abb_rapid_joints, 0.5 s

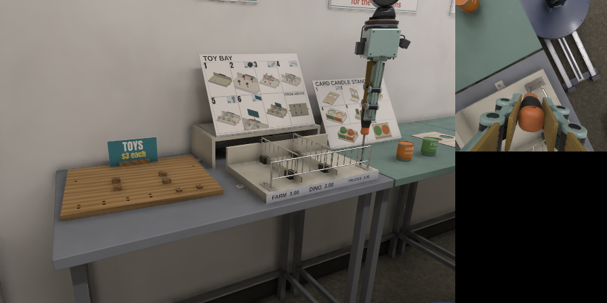R joints 46 11 136 -1 32 170, 348 -334 214, 0 -1 -100, 58 82 -1, 31. Torso joints 126. Base. Camera 1182 393 411, -41 -86 -31, -90 43 0
MoveAbsJ [46.1,11.0,136.3,-0.7,32.4,169.6], vmax, fine, tool0;
g_MoveTo 30.7;
Set_torso [126.5];
Set_base [0.0,0.0,0.0];

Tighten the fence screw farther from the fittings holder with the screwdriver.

MoveAbsJ [46.8,10.5,135.9,0.5,33.4,155.3], vmax, fine, tool0;
g_MoveTo 21.9;
Set_base [-0.1,0.0,0.0];
